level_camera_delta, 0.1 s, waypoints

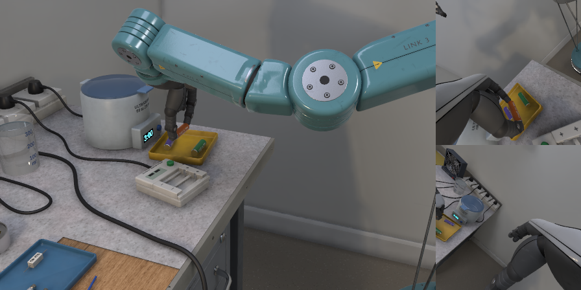R 112 140 1050, 0 100 0, -93 0 38, 96, tips 15 -12 123, 21 106 124, 4 106 125. L -73 383 829, -5 100 6, -37 4 -93, 28, tips 15 -17 124, 15 -76 126, 6 -44 65. Camera 460, 0 46 89, 100 1 0

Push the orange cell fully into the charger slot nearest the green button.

R500500500 L499500432500514499485t500489498i501510498m500500498
